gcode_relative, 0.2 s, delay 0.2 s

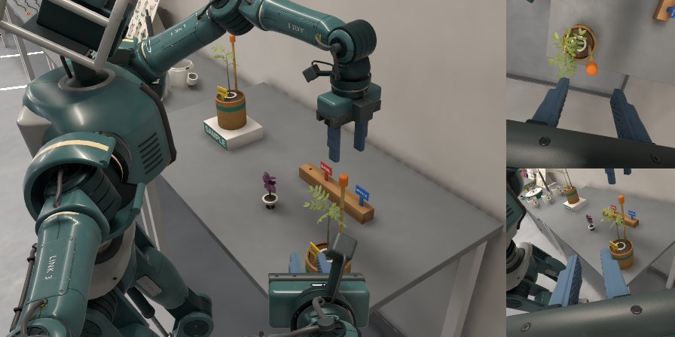R 379 -387 1186, 3 94 -33, 100 -5 -5, 24. L 497 -80 1163, 1 -1 -100, 87 50 1, 50. Base. Camera 305 -865 1675, 2 82 -57, 100 -6 -5

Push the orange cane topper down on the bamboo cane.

T2 G91 G1 X-1.1 Y2.7 Z-15.9 A-0.6 B0.5 C-0.1 S36.5
